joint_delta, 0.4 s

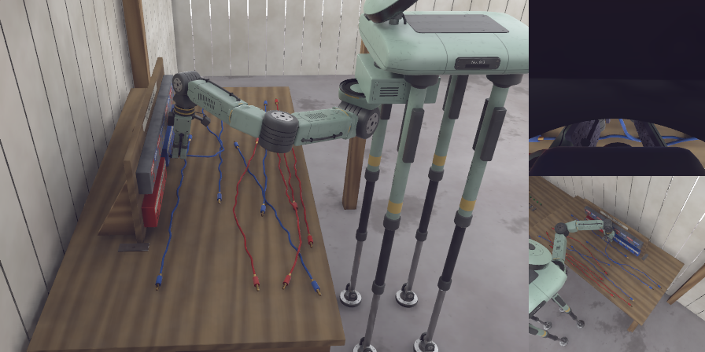R joints -46 102 85 94 -95 -88 -50, 794 -24 67, 17 0 -99, 1 -100 0, 12. Torso joints 576. Base. Camera 605 1427 938, -5 -83 -56, -100 5 1

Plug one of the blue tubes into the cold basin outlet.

R503506510488512525504488 B500500500
